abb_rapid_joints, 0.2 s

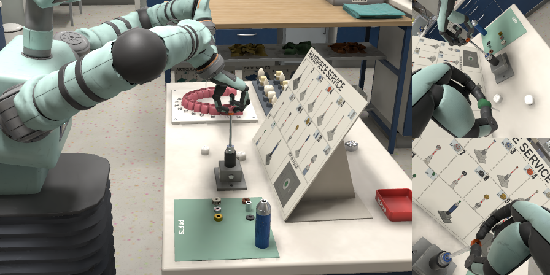R joints 124 60 -92 116 -125 84 -118, 499 -81 169, -1 3 -100, 100 0 -1, 4, tips 15 26 91, 17 48 92, 5 37 53. L joints 85 71 -46 113 131 -84 18, 455 129 185, 0 0 -100, -34 94 0, 4, tips 15 -27 90, 16 -48 92, 5 -38 54. Torso joints 210. Base. Camera 367 -1280 642, 6 91 -40, 100 -6 0
T_ROB_R: MoveAbsJ [123.7,60.4,-92.2,116.0,-124.7,84.3,-117.8], vmax, fine, tool0;
T_ROB_R: g_MoveTo 3.9;
T_ROB_R: Set_thumb [14.7,26.0,91.0];
T_ROB_R: Set_index [16.7,47.5,92.1];
T_ROB_R: Set_middle [5.3,37.5,53.1];
T_ROB_L: MoveAbsJ [84.5,71.1,-46.1,113.4,131.3,-83.7,18.0], vmax, fine, tool0;
T_ROB_L: g_MoveTo 3.5;
T_ROB_L: Set_thumb [14.9,-26.8,90.1];
T_ROB_L: Set_index [15.7,-48.0,91.5];
T_ROB_L: Set_middle [5.4,-37.8,54.1];
Set_torso [209.7];
Set_base [0.0,0.0,0.0];

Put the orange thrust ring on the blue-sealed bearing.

T_ROB_R: MoveAbsJ [123.3,60.5,-92.1,116.2,-125.1,83.9,-117.2], vmax, fine, tool0;
T_ROB_R: g_MoveTo 0.0;
T_ROB_R: Set_thumb [15.4,35.3,86.6];
T_ROB_R: Set_index [17.3,39.5,87.5];
T_ROB_L: g_MoveTo 0.0;
T_ROB_L: Set_thumb [15.3,-29.9,89.1];
T_ROB_L: Set_index [16.0,-43.7,89.2];
T_ROB_L: Set_middle [5.4,-37.3,54.4];
